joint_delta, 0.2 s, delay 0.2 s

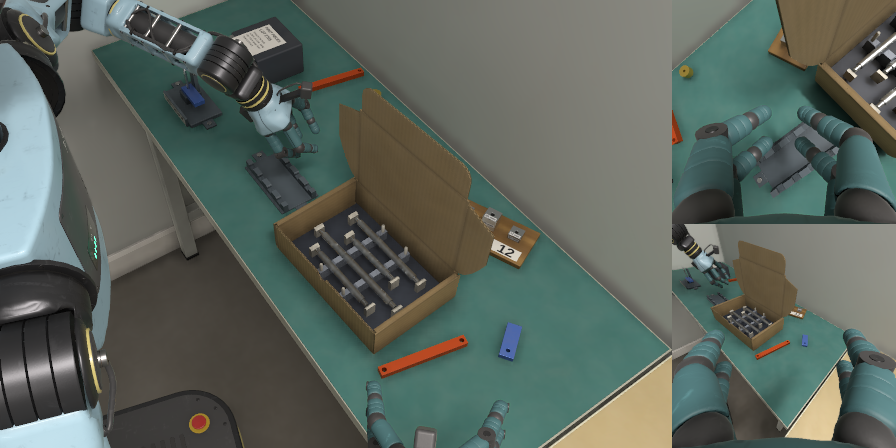R joints -7 36 40 113 -77 90 -147, 424 -339 1086, 52 77 -37, 85 -52 10, 112, tips 19 -66 131, 19 66 131, -19 66 131, -19 -66 131. L joints 27 72 -47 128 42 -64 121, 466 266 913, 52 -5 -85, -37 -91 -18, 24, tips 18 20 131, 19 -20 131, -19 -20 131, -19 20 131. Torso joints 732. Base. Camera 232 -585 1777, 20 59 -78, 94 -33 -1

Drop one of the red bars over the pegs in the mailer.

R500500500500499500501500 L443584536370496699566501t500500501i500500500m500500500r500501501 B500500500
